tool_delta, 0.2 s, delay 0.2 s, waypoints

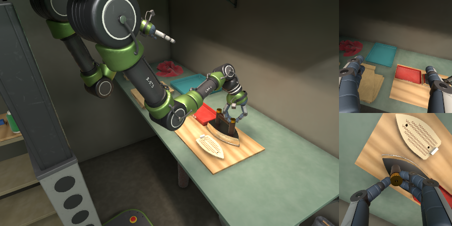R 280 605 850, -1 100 0, -95 -1 32, 16, tips 0 -17 144, 12 17 146, -12 16 146. L -44 287 1139, 65 58 50, 61 -1 -79, 126, tips 0 75 145, 12 -74 147, -12 -74 147. Base. Camera 1646, -2 55 84, 100 4 0

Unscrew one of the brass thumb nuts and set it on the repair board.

R500500498502500404486t500503499i500498499m500498499 L500500501500500500500 B500500500
